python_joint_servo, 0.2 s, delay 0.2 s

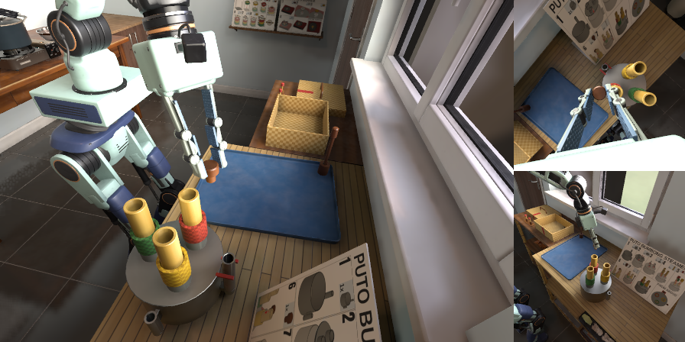R joints 9 26 -36 95 23 48 -20, 502 -337 321, 25 -16 -95, -54 -84 0, 29. Torso joints 405. Base. Camera 634 -643 586, -12 75 -66, 98 20 6
arm.servo_j([0.150, 0.458, -0.630, 1.656, 0.404, 0.833, -0.348])
arm.gripper.move(0.029)
torso.move(0.405)
base.move(0.000, 0.000, 0.000)

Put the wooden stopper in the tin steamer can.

arm.servo_j([0.170, 0.654, -0.690, 1.412, 0.437, 0.919, -0.048])
arm.gripper.move(0.000)
